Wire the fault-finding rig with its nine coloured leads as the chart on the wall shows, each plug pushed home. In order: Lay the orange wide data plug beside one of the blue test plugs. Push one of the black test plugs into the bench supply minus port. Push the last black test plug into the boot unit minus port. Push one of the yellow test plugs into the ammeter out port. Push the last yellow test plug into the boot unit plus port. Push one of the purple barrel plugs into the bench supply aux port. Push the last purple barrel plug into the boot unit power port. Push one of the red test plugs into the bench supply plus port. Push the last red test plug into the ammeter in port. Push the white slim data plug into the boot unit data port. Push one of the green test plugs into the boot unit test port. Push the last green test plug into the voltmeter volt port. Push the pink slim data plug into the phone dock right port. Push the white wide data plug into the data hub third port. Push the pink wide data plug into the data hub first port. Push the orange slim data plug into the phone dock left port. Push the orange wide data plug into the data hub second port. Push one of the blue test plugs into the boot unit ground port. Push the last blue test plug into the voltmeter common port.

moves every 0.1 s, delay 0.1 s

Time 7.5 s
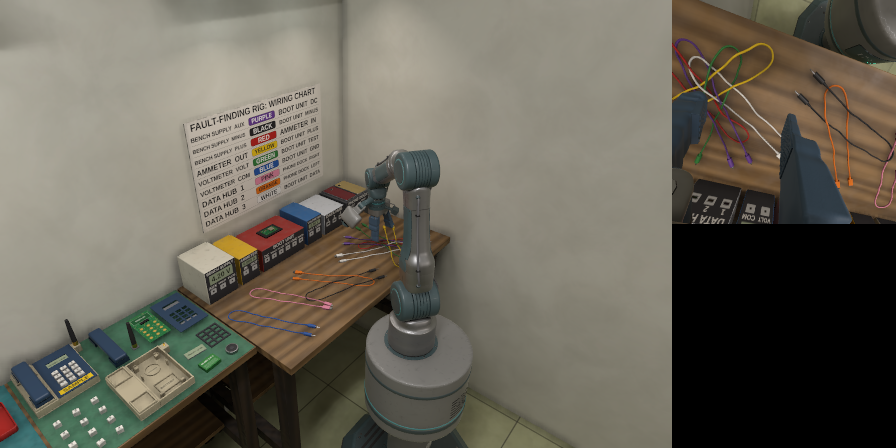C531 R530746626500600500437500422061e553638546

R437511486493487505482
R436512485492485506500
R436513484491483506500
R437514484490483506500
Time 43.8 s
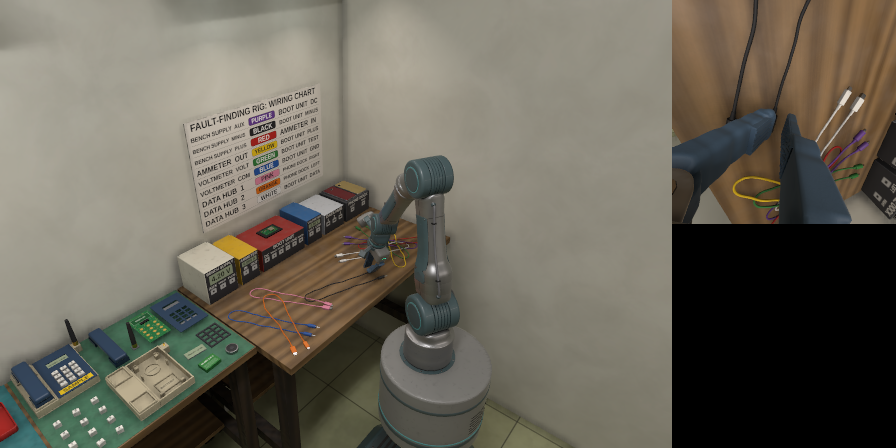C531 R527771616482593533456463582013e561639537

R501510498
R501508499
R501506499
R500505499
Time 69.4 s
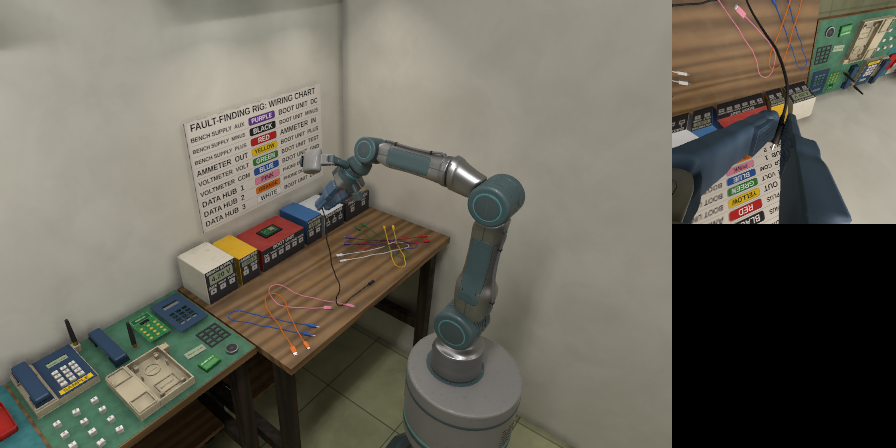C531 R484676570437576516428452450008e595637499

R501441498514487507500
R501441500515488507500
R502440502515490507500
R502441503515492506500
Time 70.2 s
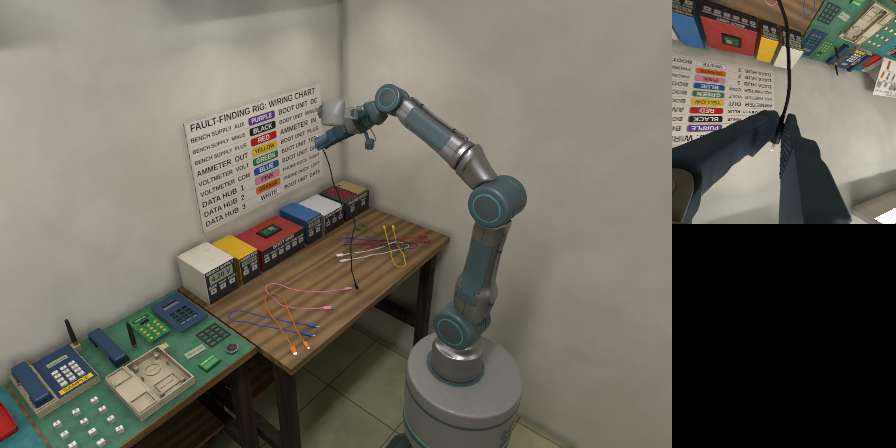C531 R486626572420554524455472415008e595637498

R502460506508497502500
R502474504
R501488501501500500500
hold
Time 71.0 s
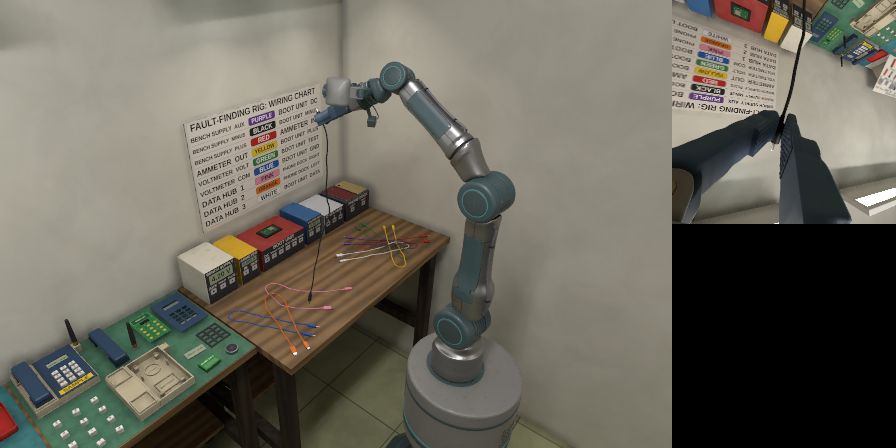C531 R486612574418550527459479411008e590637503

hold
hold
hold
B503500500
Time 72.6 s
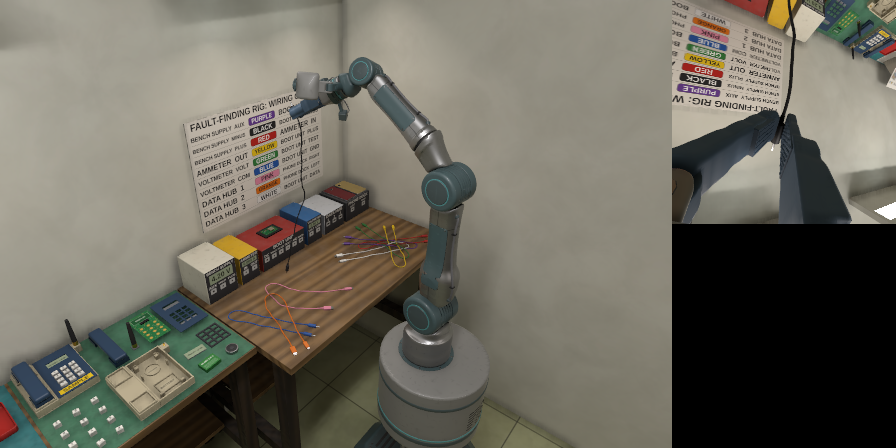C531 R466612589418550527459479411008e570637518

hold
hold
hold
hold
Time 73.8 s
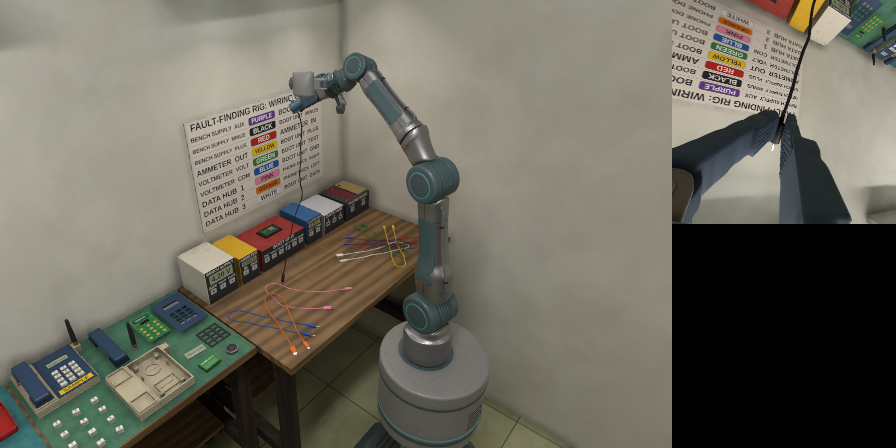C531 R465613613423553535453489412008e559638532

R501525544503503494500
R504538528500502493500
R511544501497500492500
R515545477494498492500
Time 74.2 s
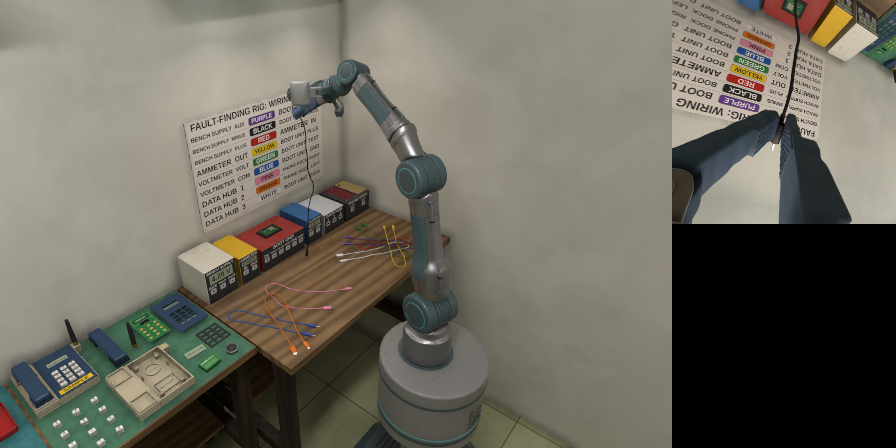C531 R467628625429561536451494413008e558639536

R517541461494497492500
R517539456495495492500
R516538454495494491500
R514537453494494492500
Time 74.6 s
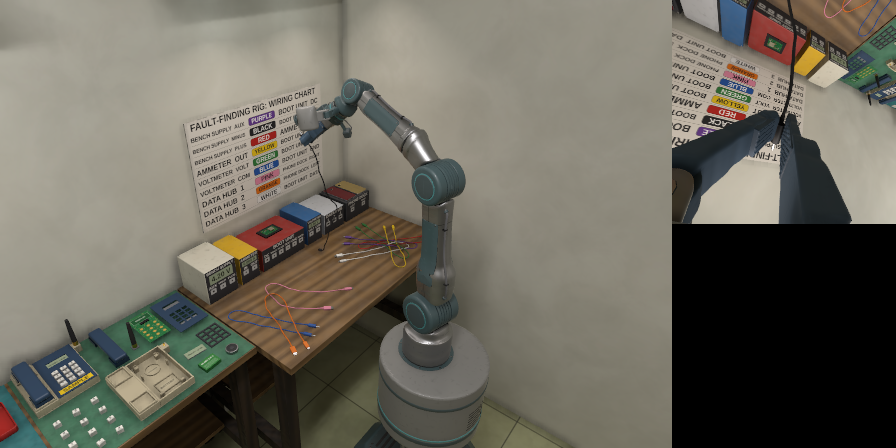C531 R473644611434569528455493411008e565637524

R510536453493493492500
R507537453493493492500
R502539454493493492500
R498539454492493493500
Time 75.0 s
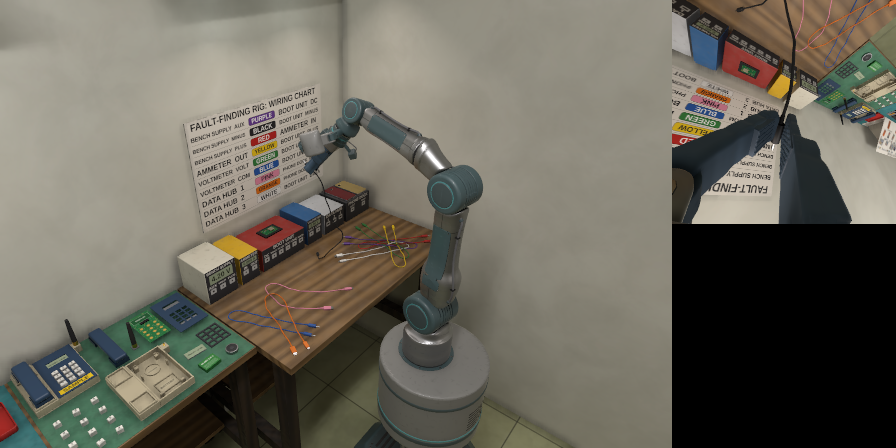C531 R476663589441579514463489408008e575637512

R493540456492493493500
R490541459492494493500
R486542461492495493500
R483542463491496493500
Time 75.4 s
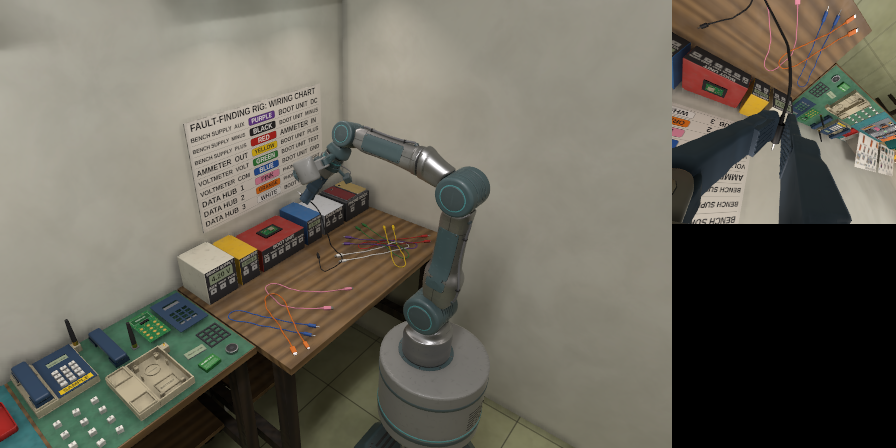C531 R473679573447585502469483406008e578638512

R478542466491497492500
R475542469492499492500
R472542473492500492500
R470542477492502492500
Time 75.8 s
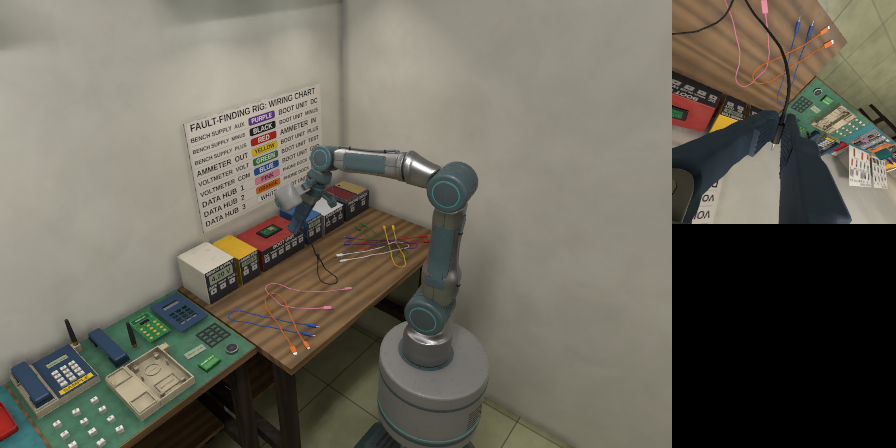C531 R463697559458590491469476408008e573637517

R467543482493504492500
R465543487495505492500
R464543492496505491500
R464544498496506491500
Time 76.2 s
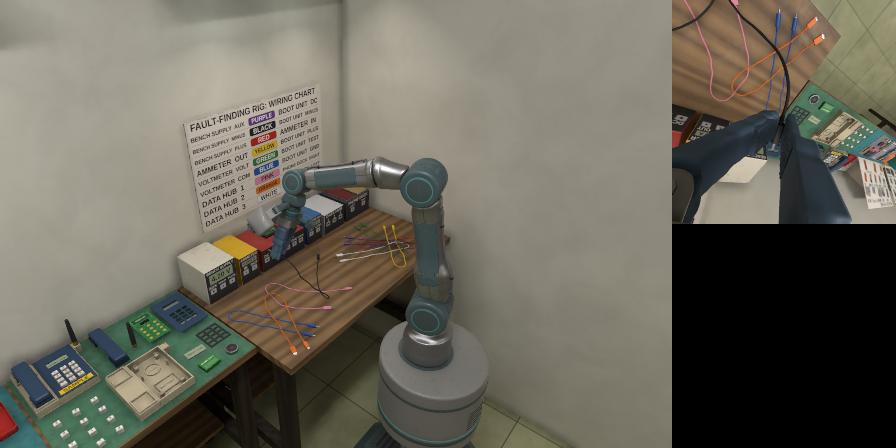C531 R446719552471594484459473413008e550639527

R464544503497507490500
R465543507499507490500
R465543511500507490500
R466543514500507491500
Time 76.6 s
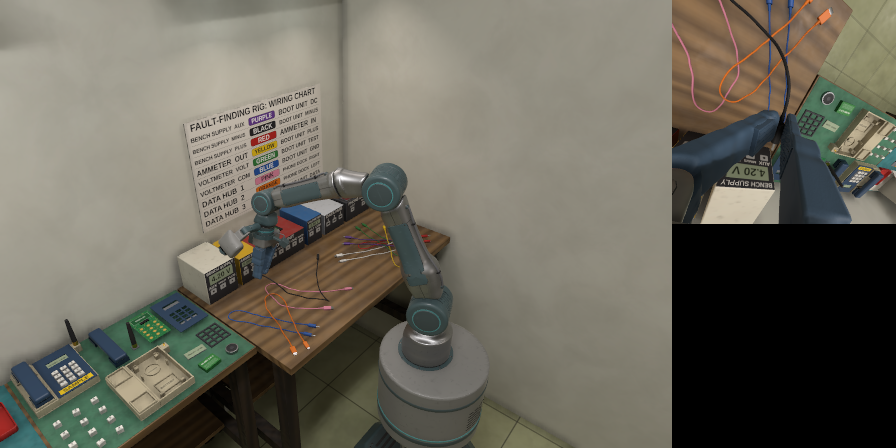C531 R433735554483597484448478417008e532644533

R466543517501506494500
R466542520502506498500
R466539523503506499500
R467535525503505500500
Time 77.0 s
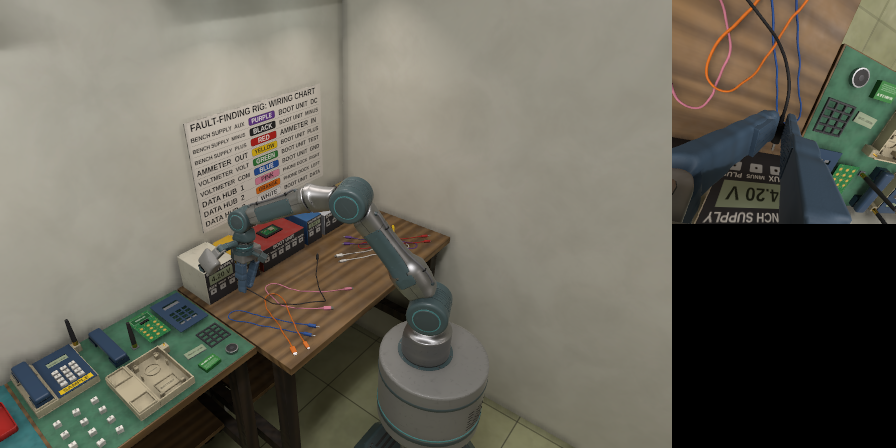C531 R418754561491599487439484422008e510657540

R472529522502503500500
R480521518
R490510511
R497502504
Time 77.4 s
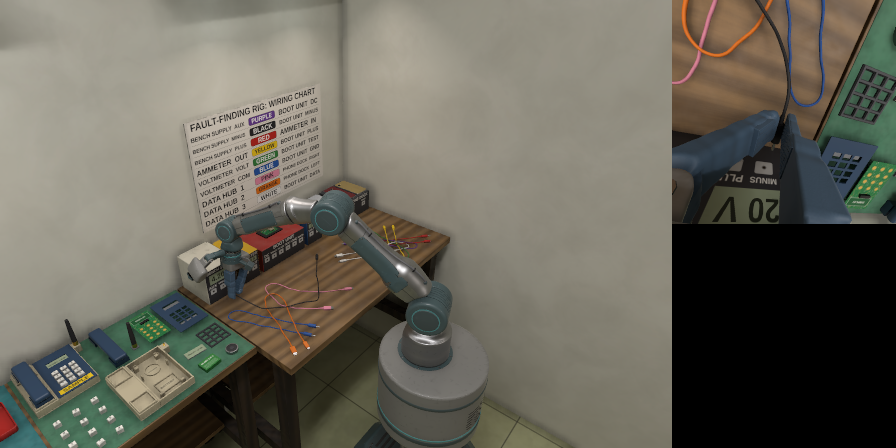C531 R406766570492599489436486424008e496671547

hold
R501498500501500501500
hold
hold
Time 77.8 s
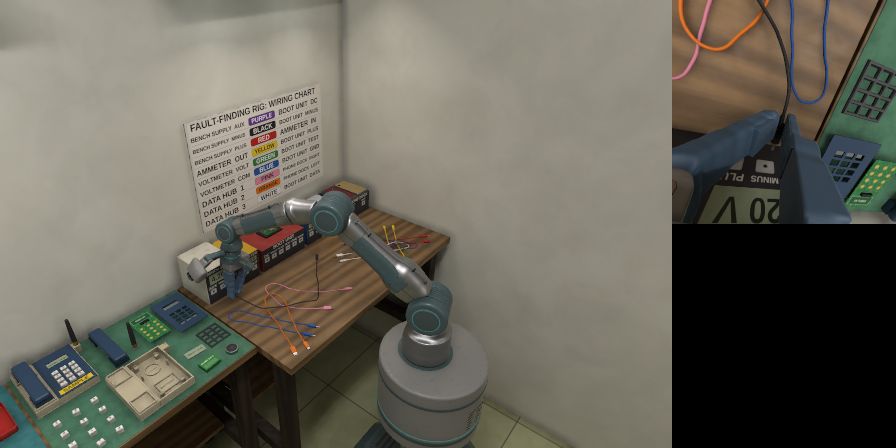C531 R406766570491599490436486424008e496671546

hold
hold
R502498501
hold
R502498501
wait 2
R501498500
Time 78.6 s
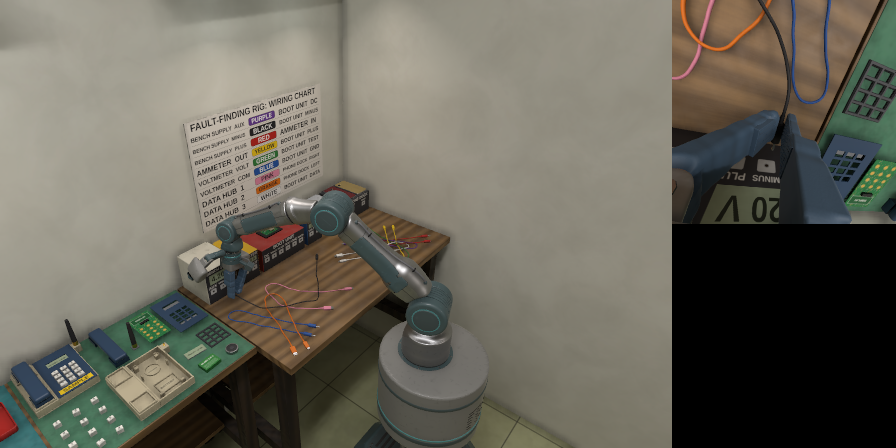C531 R406766570491599490436486424008e497671546

R498497503498500503500
R492497508495500508500
R491496510494500509500
R496497506497500505500
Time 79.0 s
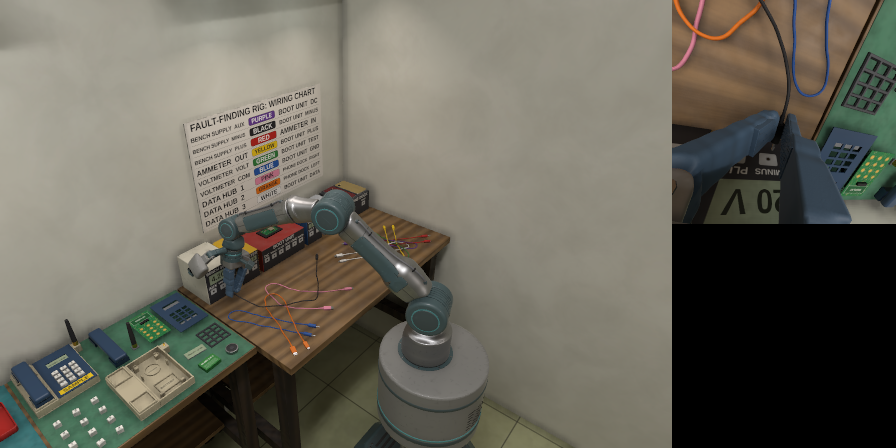C531 R404765573483597484438477425008e498671549

hold
hold
hold
R501499501
hold
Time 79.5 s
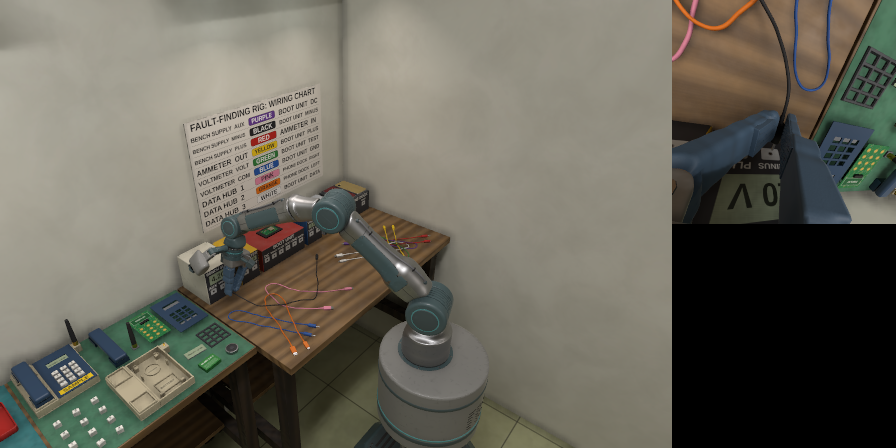C531 R403765573482597484438476425008e498671549

R500499502
R499498502
R498498503
R497498504500500501500
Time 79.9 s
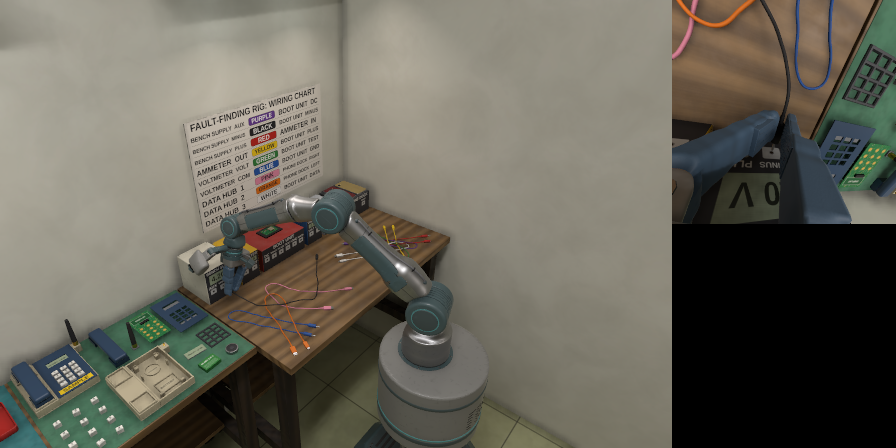C531 R402765574482597484438476425008e497672550

R497498504
R497499504
R496499504
R496499505
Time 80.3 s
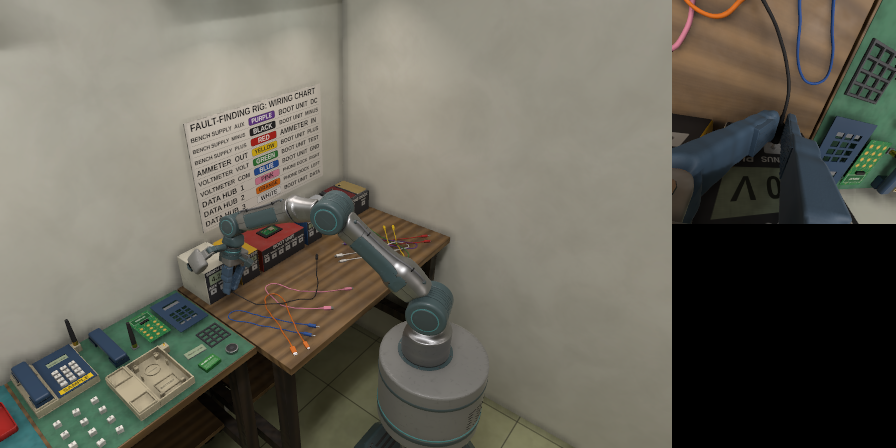C531 R401765575482597484438476425008e496673551

R496499505
R495499506
R493499507
hold
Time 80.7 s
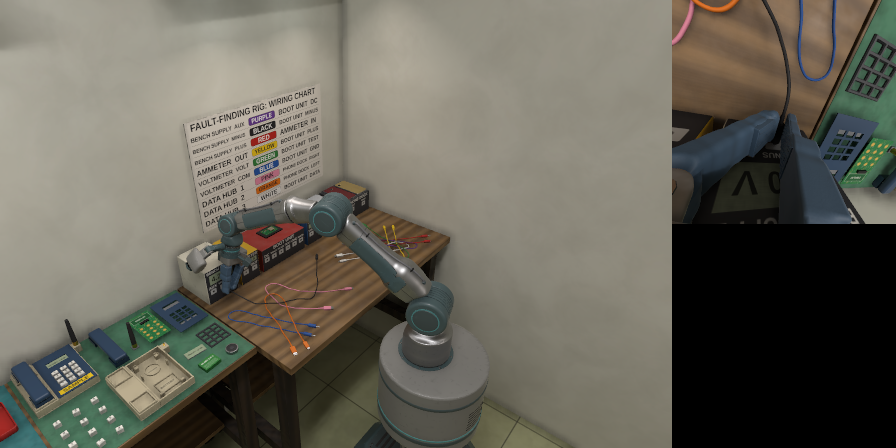C531 R400765576482597483438476425008e494676552

hold
R501499500500500500500
hold
hold
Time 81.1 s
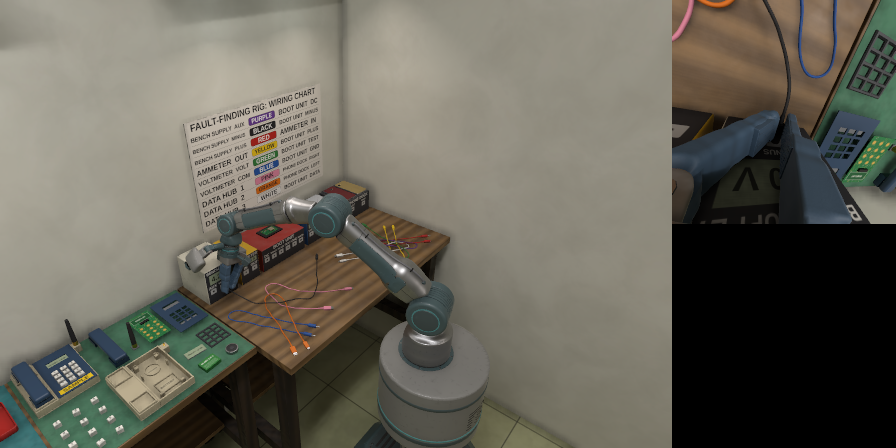C531 R399765576482597484438476426008e495676552

hold
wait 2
R501499501500500501500
R502499500
hold
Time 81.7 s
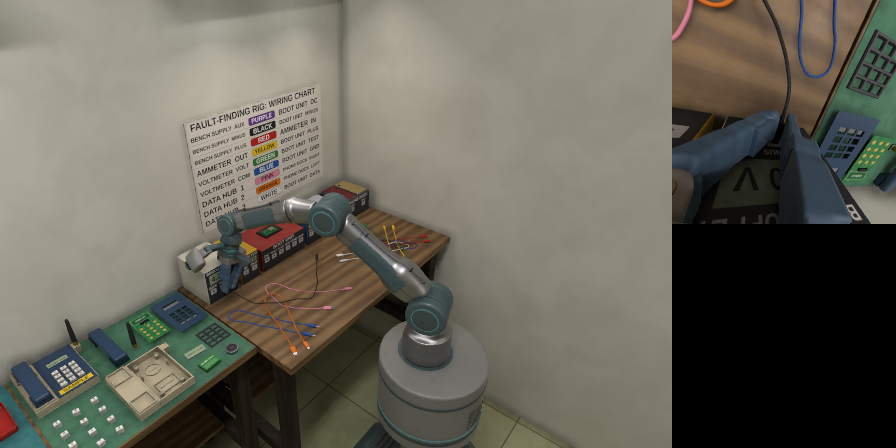C531 R399765576482597483438475426008e495675552

hold
R502499500501500500510
hold
R501499500500500501500
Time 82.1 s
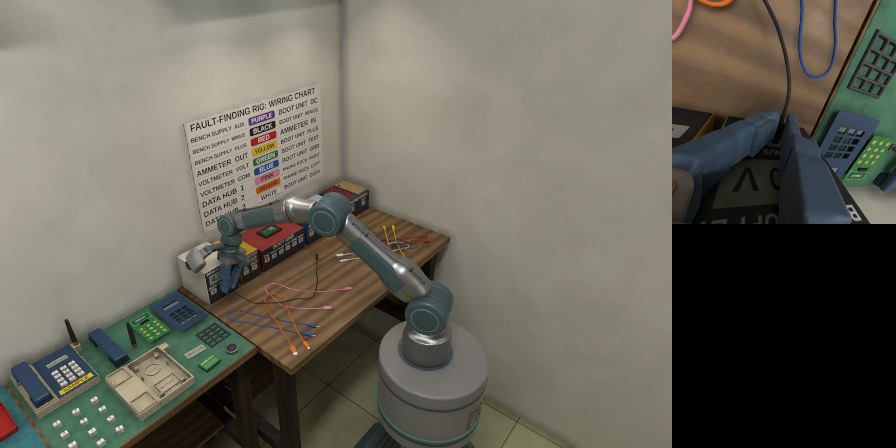C531 R399765576482597484438476425014e495675551

R500499499
hold
hold
hold
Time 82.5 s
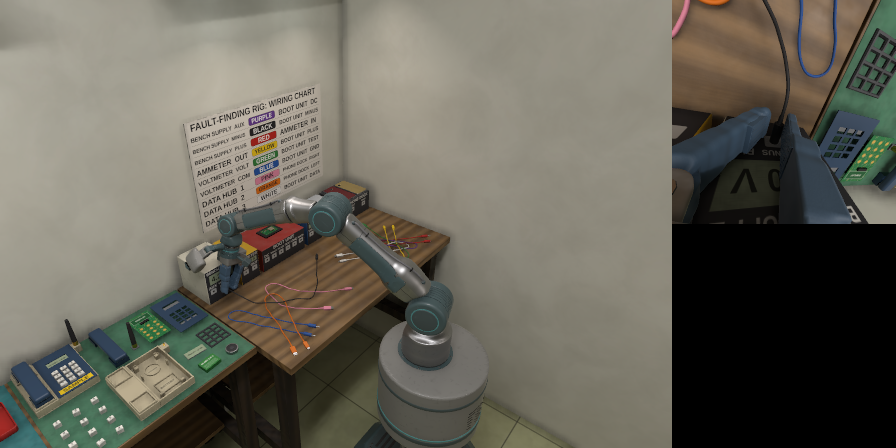C531 R399765576481597484438475426018e495675551

hold
hold
R501498499
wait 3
R505482499500500500514
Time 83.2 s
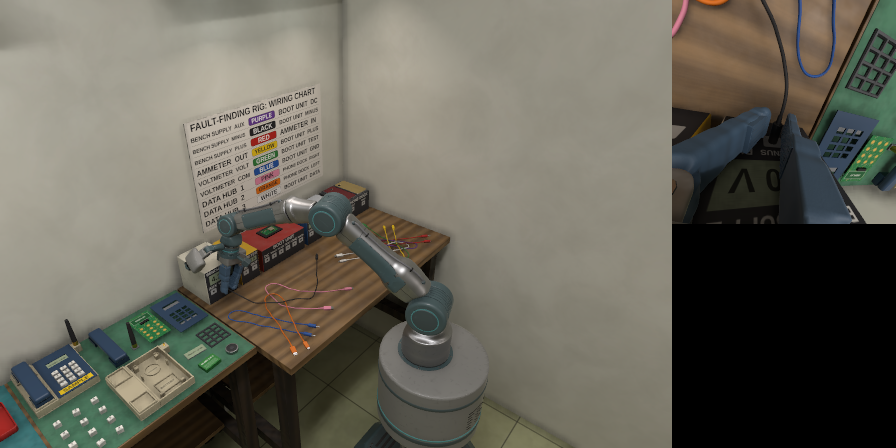C531 R399765576481597484438475425018e495675551

R511466501
R525458514499504501500
R539464530498508501500
R548474541498514501500
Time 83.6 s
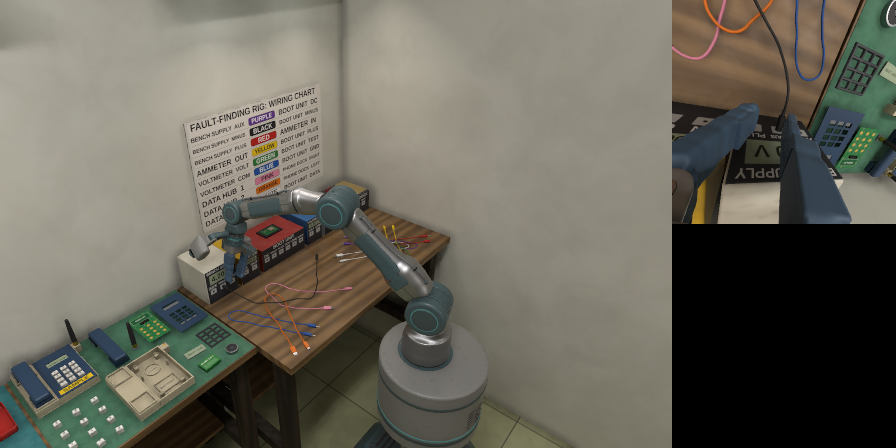C531 R409751582479596484434474430032e505665552

R551485545497518502500
R553494546497521502500
R554497548497522502500
R553498548497523503500
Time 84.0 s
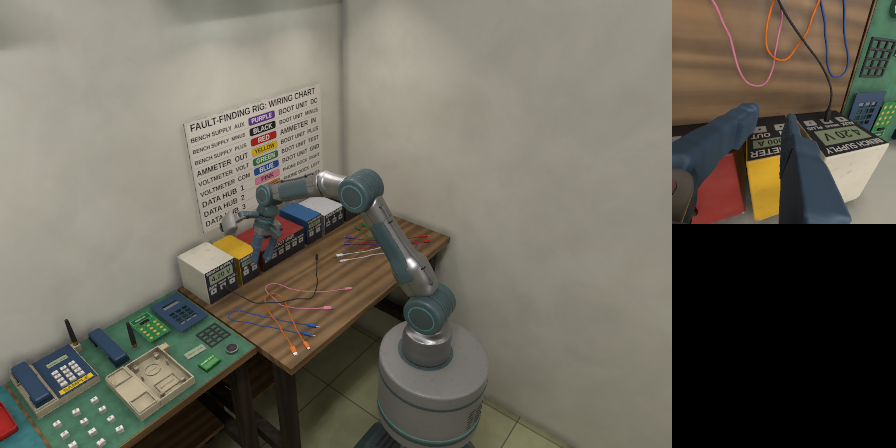C531 R430747601471595487418468453032e521656556

R553498548498523503500
R553499547499523503500
R553501547499523503500
R552507547499521503500
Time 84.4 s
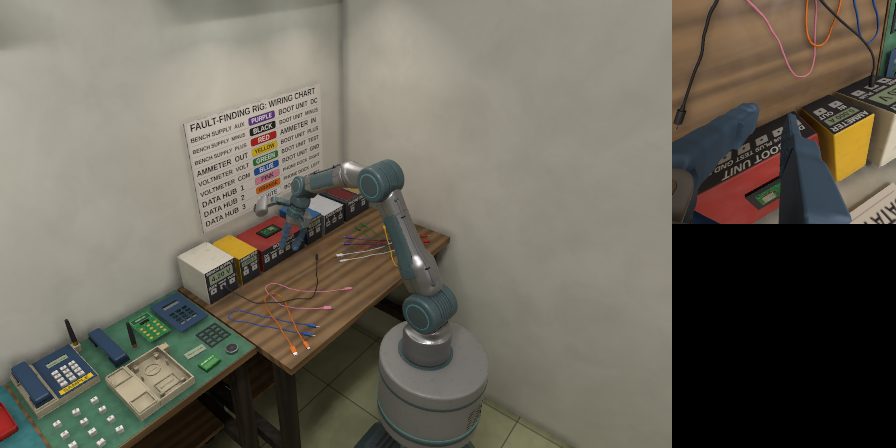C531 R450747619463593494409463481032e531652558

R550516546499519503500
R545529540500515502500
R538539533501510501500
R525538521501505500500
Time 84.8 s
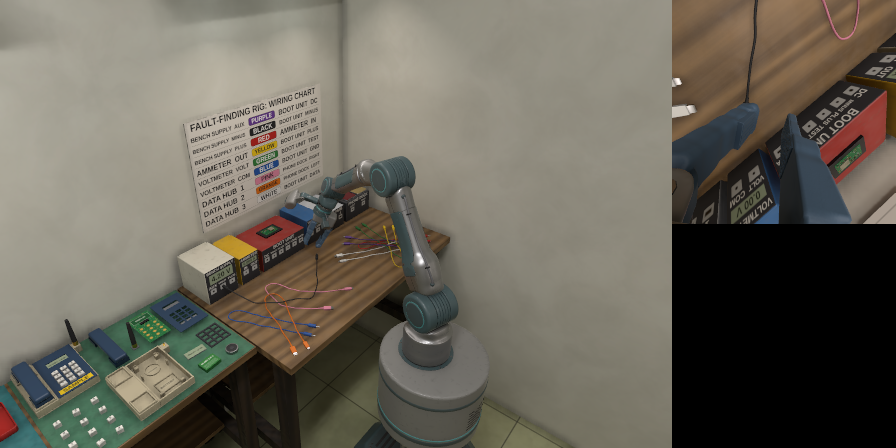C531 R472759639458591502410458506032e541653567

R513532510
R504517503
R501505499
R500499498
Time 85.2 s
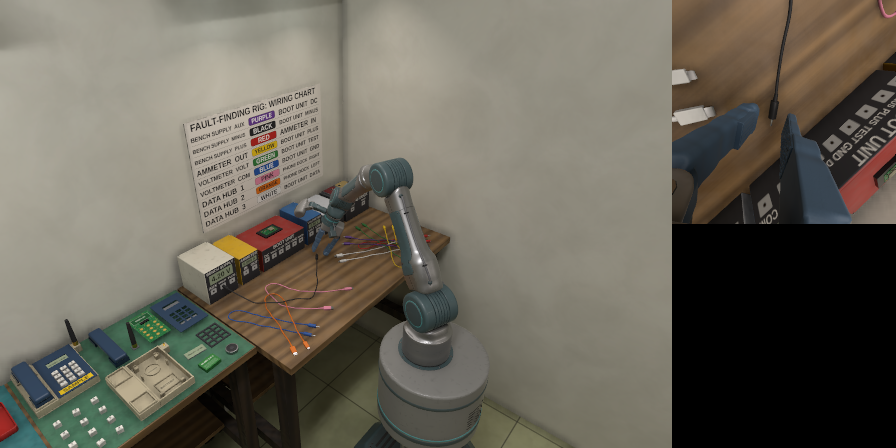C531 R475768643458591503410458507032e540655572

hold
hold
R500499499
R499499499
R499499498
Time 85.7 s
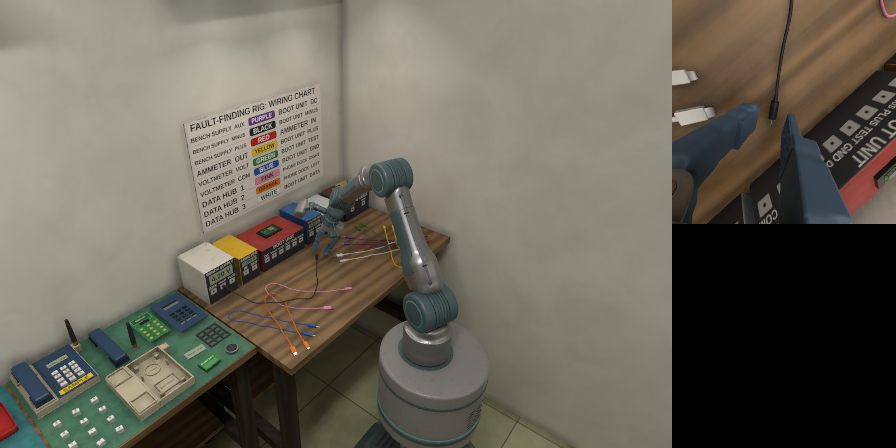C531 R475768642458591503409458507032e540656572

R499499498
hold
hold
R500505494500495500480
R500510489500490500500
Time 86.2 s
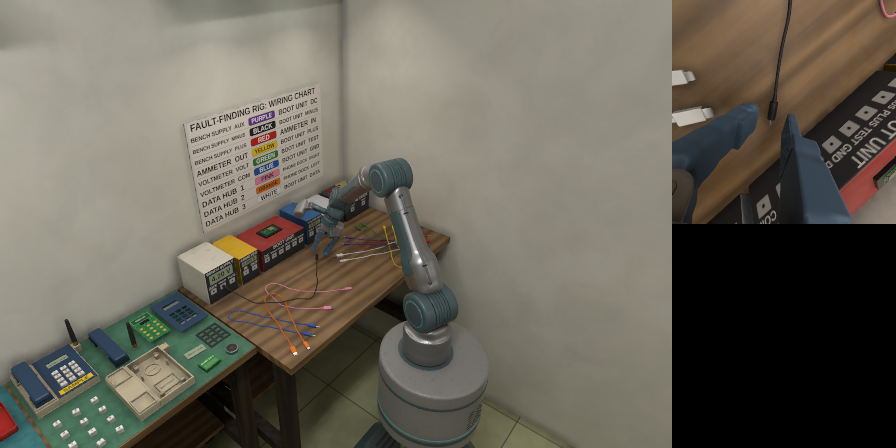C531 R475768642458591503409458506032e540656572

R500513489500491500500
R500511492500495500500
R500509496
R500507498500499500500
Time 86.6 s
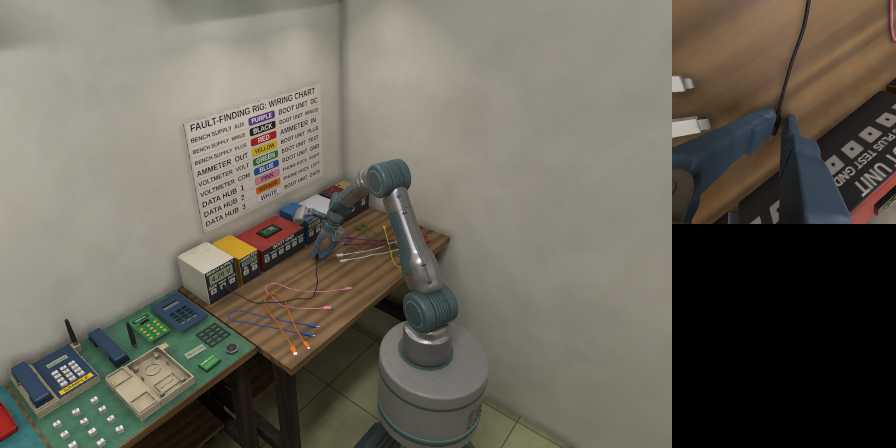C531 R475773639458591499409458496012e539657574

R500506499
R500505499
R500505499500500500497
hold
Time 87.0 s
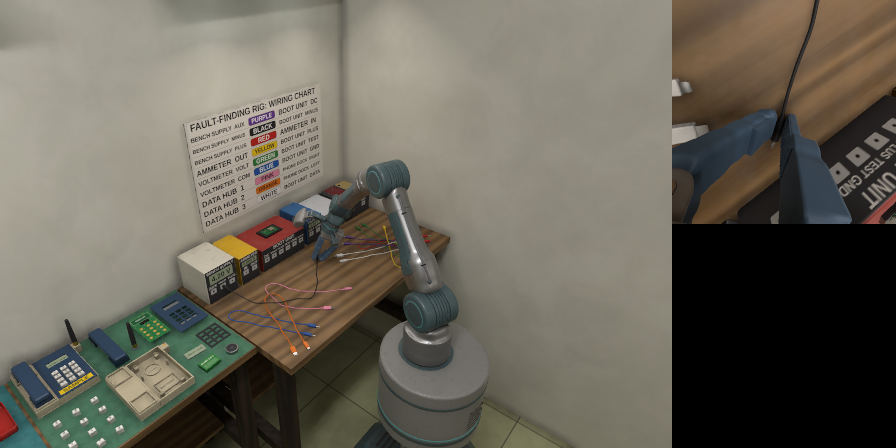C531 R475775639459591498409459495011e538658575

hold
hold
hold
hold
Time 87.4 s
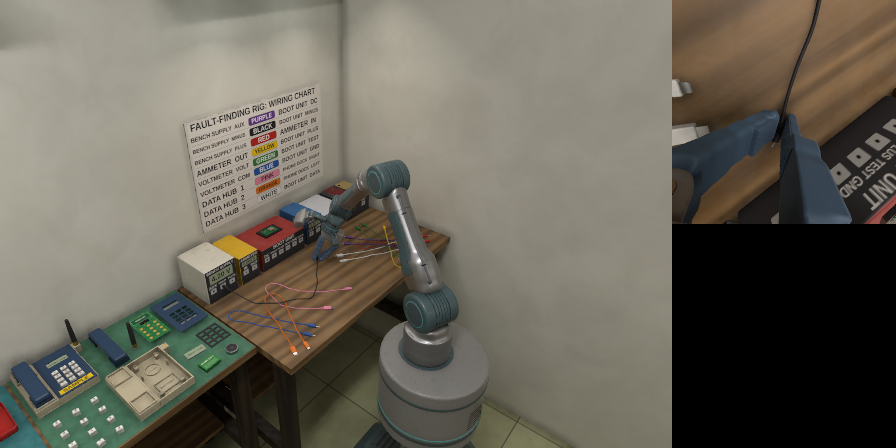C531 R475775638458591498409458495008e538658575

R498488499
R496472496500497500500
R486459484500486499500
R474460470501473497500
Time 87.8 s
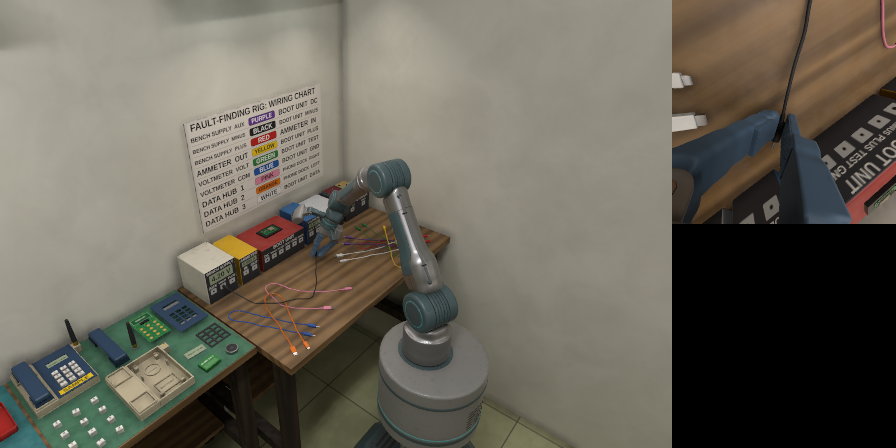C531 R474768637459591497409458492008e539657573

R463472460501464496500
R458485455501460497500
R456499461501462497500
R456509472501467498500
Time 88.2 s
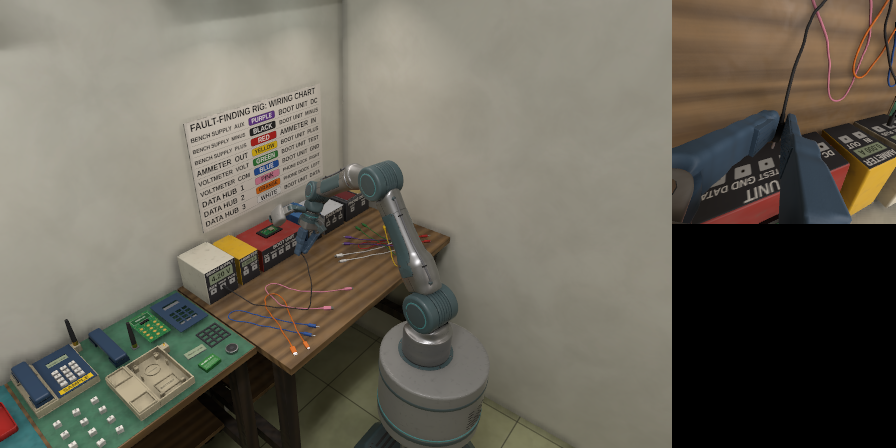C531 R458759621470593480424464446008e532656568

R465515489500480499500
R476515503500492500500
R489508506500498501500
hold
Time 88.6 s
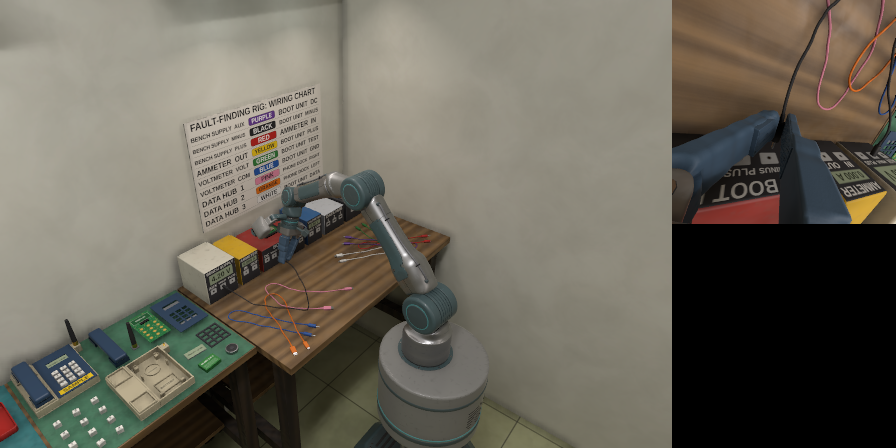C531 R444765618478594474439466428008e519667572

hold
R501499499
hold
hold
